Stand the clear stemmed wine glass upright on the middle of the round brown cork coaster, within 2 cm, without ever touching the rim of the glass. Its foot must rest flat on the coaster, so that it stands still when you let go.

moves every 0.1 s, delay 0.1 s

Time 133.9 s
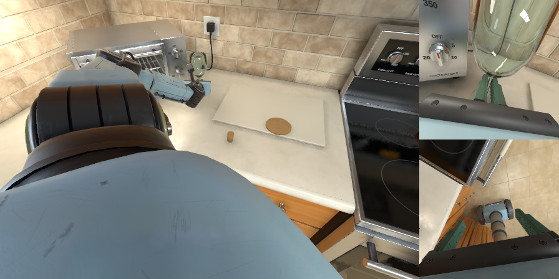C546 R590568268499600499539500408110e599523196 L492614454510529595599500490008e447555357

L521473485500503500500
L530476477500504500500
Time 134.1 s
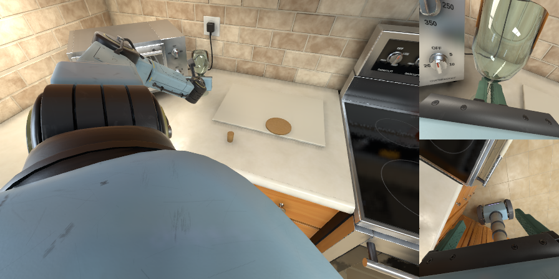C546 R590568268499600499539500408110e599523196 L494608452511529595599500488009e447547358

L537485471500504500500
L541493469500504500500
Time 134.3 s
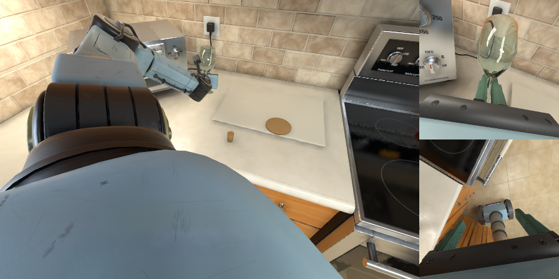C546 R590568268499600499539500408110e599523196 L501603446514529595599500485009e448540360

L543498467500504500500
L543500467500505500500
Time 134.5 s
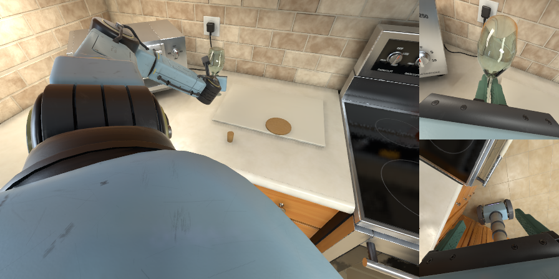C545 R590568269499600499539500408110e599523196 L510603439517530594598500482009e448541360

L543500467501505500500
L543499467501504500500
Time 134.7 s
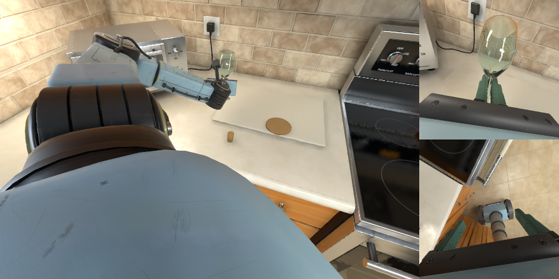C546 R590568268499600499539500408110e599523196 L520603431520530593598500479007e447547359

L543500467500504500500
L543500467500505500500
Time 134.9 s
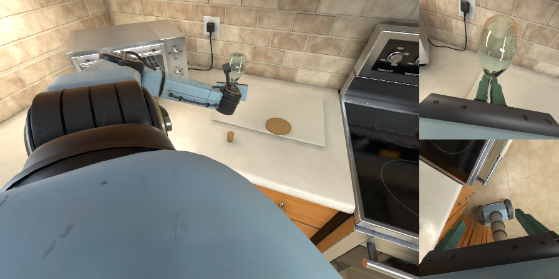C546 R590568268499600499539500408110e599523196 L529603424523529593597500476007e449555357

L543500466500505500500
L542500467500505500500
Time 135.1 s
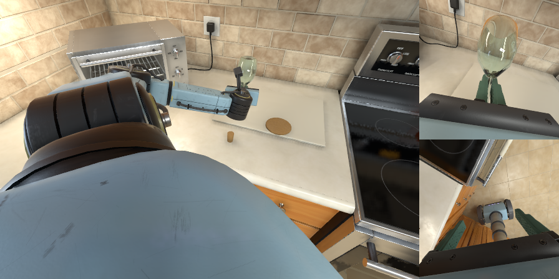C546 R590568268499600499539500408110e599523196 L538603417526529592596501473007e452563356

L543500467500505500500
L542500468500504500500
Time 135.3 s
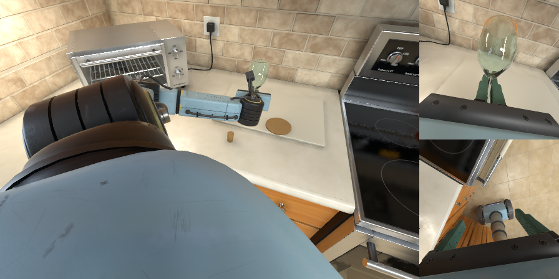C546 R590568268499600499539500408110e599523196 L547603409529529591595501469007e457569354

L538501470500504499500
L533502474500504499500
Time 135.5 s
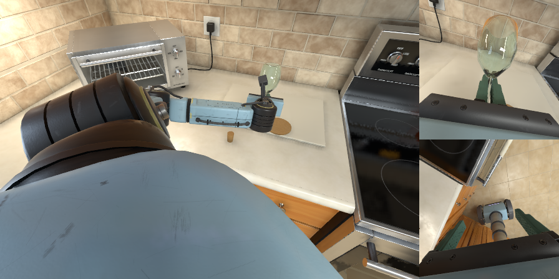C546 R590568268499600499539500408110e599523196 L556603402532529590594500467007e463575352

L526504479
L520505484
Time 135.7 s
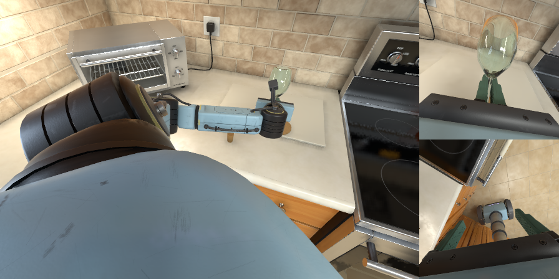C546 R590568268499600499539500408110e599523196 L563603397534529589593500464007e468579350

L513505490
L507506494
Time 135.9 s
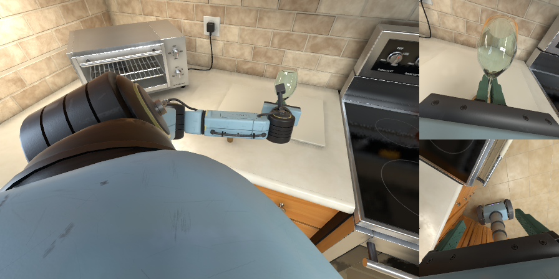C546 R590568268499600499539500408110e599523196 L567604393535529589593500464007e472582348

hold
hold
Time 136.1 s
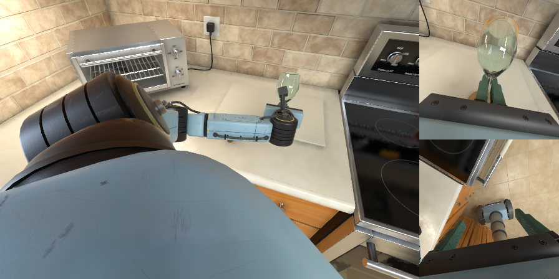C546 R590568268499600499539500408110e599523196 L568606392535529589593500464007e474584347

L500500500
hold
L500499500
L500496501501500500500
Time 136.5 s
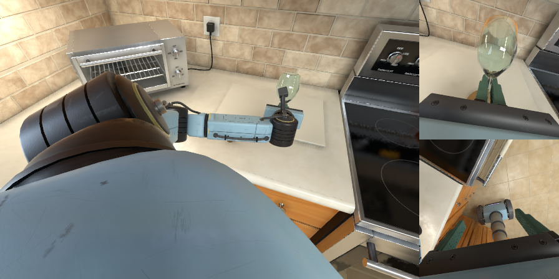C546 R590568268499600499539500408110e599523196 L568606392535529589593500464007e474584347

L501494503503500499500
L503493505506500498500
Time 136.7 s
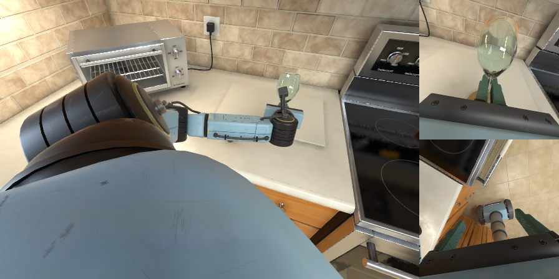C546 R590568268499600499539500408110e599523196 L568605393535529589593500464007e474584347

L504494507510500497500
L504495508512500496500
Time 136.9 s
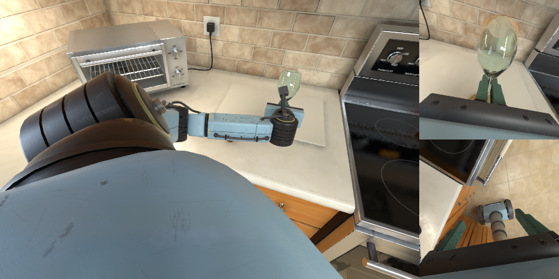C546 R590568268499600499539500408110e599523196 L568604394535525590593500464007e475584347

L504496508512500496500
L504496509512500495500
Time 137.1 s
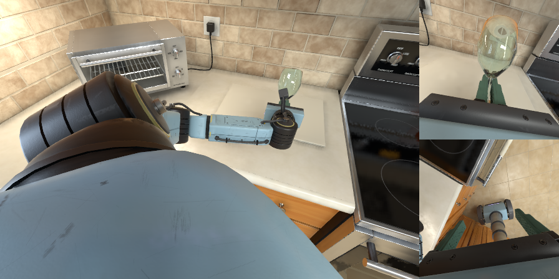C546 R590568268499600499539500408110e599523196 L569603396536516592593500464007e476585346

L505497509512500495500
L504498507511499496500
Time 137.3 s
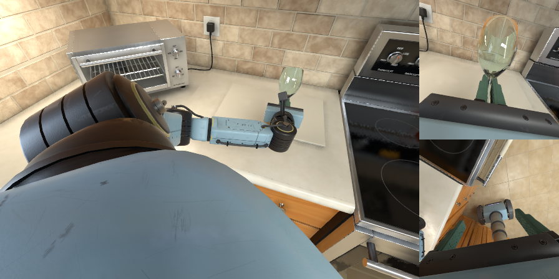C546 R590568268499600499539500408110e599523196 L570602397536506593593500464007e477586345

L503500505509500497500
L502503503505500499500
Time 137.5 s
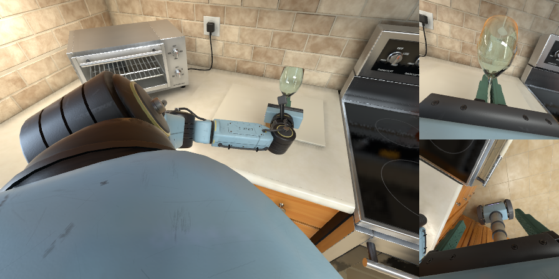C546 R590568268499600499539500408110e599523196 L571602399536497593593500464007e479587344

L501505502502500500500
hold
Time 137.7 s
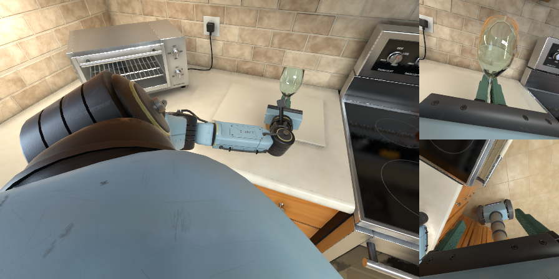C546 R590568268499600499539500408110e599523196 L572602400536493593593500464007e480588344

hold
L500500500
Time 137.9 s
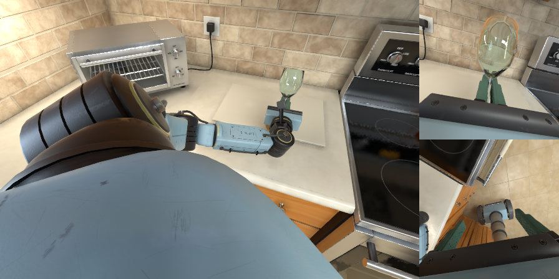C546 R590568268499600499539500408110e599523196 L572603400536492593593501464007e481588343

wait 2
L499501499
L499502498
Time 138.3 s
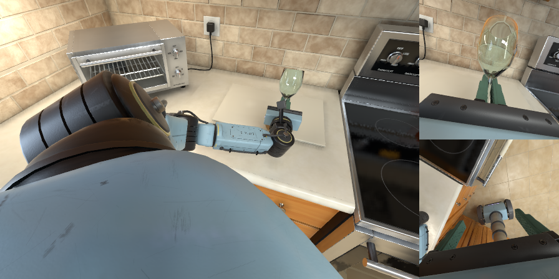C546 R590568268499600499539500408110e599523196 L572603400536492593593501464007e481588343

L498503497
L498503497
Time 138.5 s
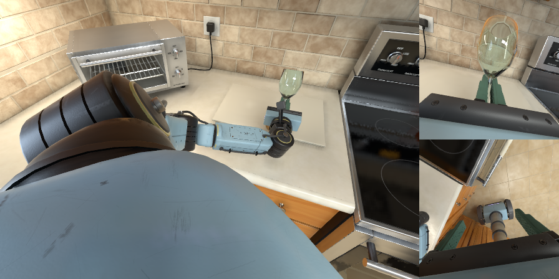C546 R590568268499600499539500408110e599523196 L572604400536492593593501464007e480588343

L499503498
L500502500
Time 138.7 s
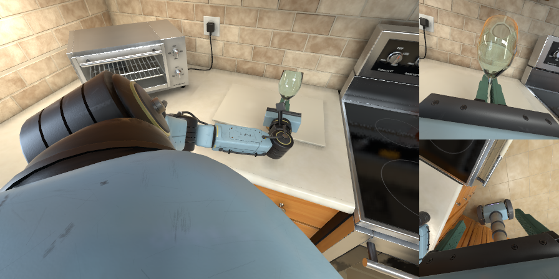C546 R590568268499600499539500408110e599523196 L571605399536492593593501464007e480588343

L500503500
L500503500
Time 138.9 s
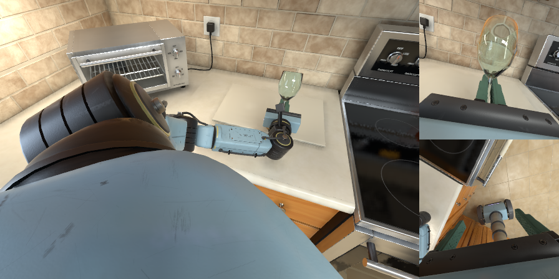C546 R590568268499600499539500408110e599523196 L571605399536492593593501464007e480589343

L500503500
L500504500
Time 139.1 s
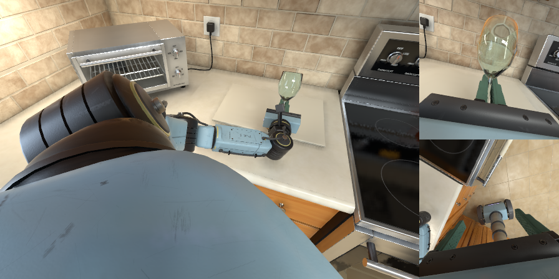C546 R590568268499600499539500408110e599523196 L571605399536492593593500464007e480589343

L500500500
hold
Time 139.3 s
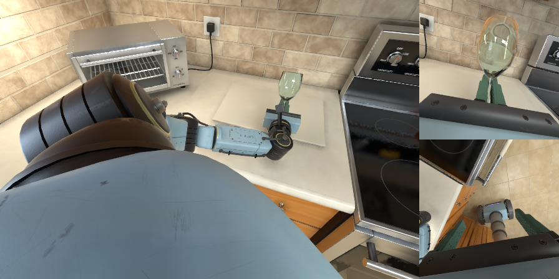C545 R590568269499600499539500408110e599523196 L571605399536492593593500464007e480589343

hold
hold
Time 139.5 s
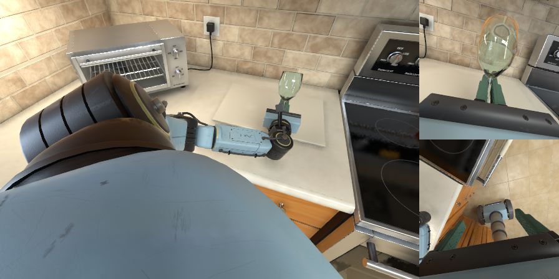C546 R590568268499600499539500408110e599523196 L571605399536492593593500464007e480589343

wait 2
L499501497500500500508
L498502495
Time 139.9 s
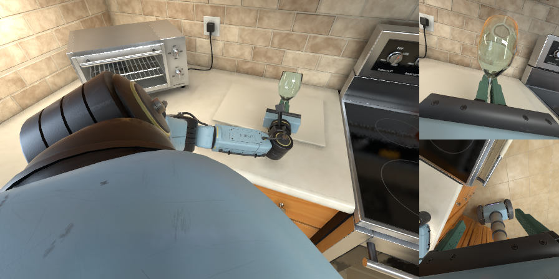C546 R590568268499600499539500408110e599523196 L571605399536492593593501464007e480589343

L498502494
L498503494
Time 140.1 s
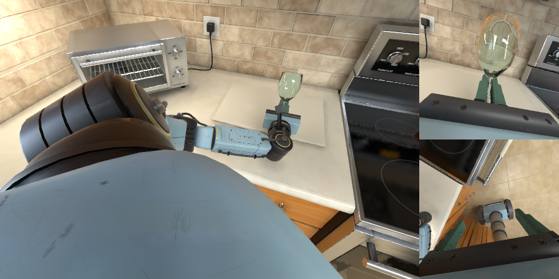C546 R590568268499600499539500408110e599523196 L571605398536492593593501464008e480589343

L499503494
L498503494499500500508
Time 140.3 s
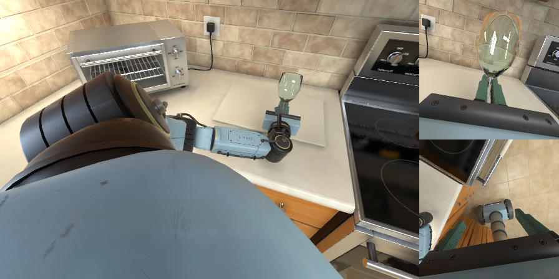C546 R590568268499600499539500408110e599523196 L570606397536491593593501464008e479589342

L498503493
L498503494
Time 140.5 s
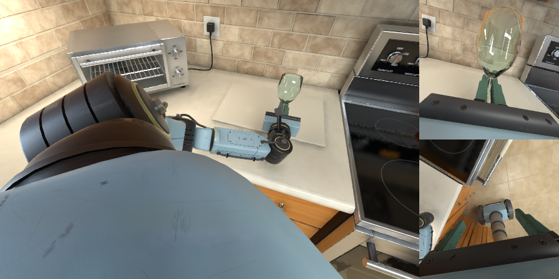C545 R590568269499600499539500408110e599523196 L570606396536492593593500464008e479589342

L499503495
L499504495
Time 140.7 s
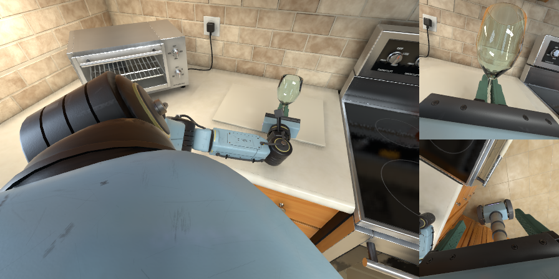C546 R590568268499600499539500408110e599523196 L569606394536492593593500464008e478590342

L498504495
L498504495
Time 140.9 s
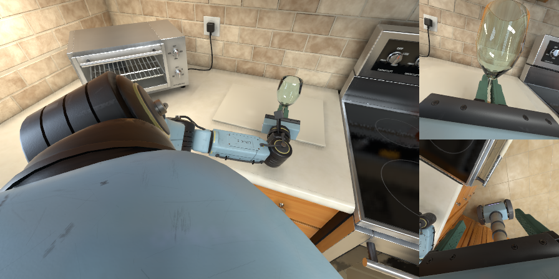C545 R590568268499600499539500408110e599523196 L569607393536492593593500464008e478590342

hold
hold
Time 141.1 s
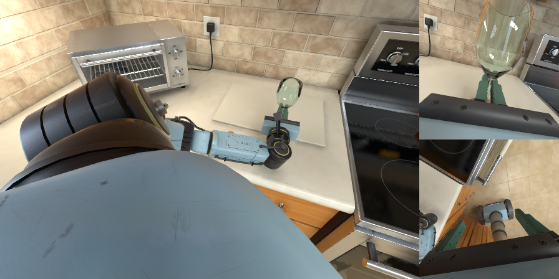C545 R590568269499600499539500408110e599523196 L569607392536492593593500464008e477591341

hold
L500501501500500500520
hold
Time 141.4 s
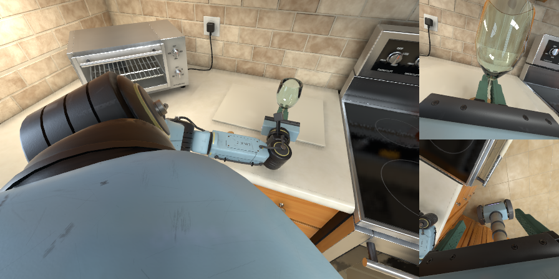C545 R590568269499600499539500408110e599523196 L569607392536492593593500464008e477591341

hold
hold
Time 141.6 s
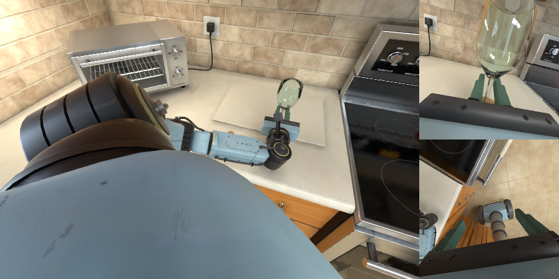C546 R590568269499600499539500408110e599523196 L569608392536492593593500464027e477591341

L499499498500500500506
L498498495
